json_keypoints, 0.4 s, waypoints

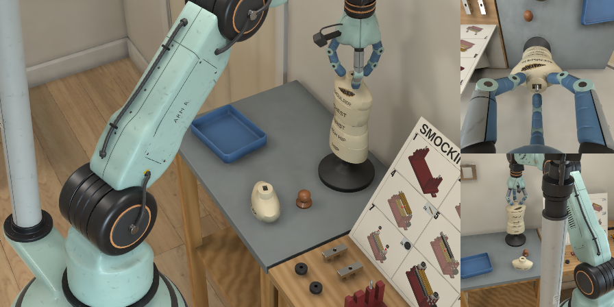R 590 52 279, 1 0 -100, 65 76 0, 40, tips 0 -30 146, 24 14 146, -24 14 146. Base. Camera -376 -808 1206, 44 60 -67, 78 -62 -4
{"arm": {"points": [588.7, 52.0, 399.1, 569.9, 29.0, 279.0, 609.3, 74.8, 279.2], "thumb": [0.0, -29.5, 145.8], "index": [24.1, 13.5, 145.7], "middle": [-23.8, 13.5, 145.9]}, "base": [0.0, 0.0, 0.000]}

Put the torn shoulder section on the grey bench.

{"arm": {"points": [588.6, 52.0, 396.1, 577.3, 37.6, 276.0, 601.9, 66.2, 276.2], "thumb": [0.0, -26.1, 145.6], "index": [20.5, 11.4, 145.4], "middle": [-20.2, 11.4, 145.5]}}
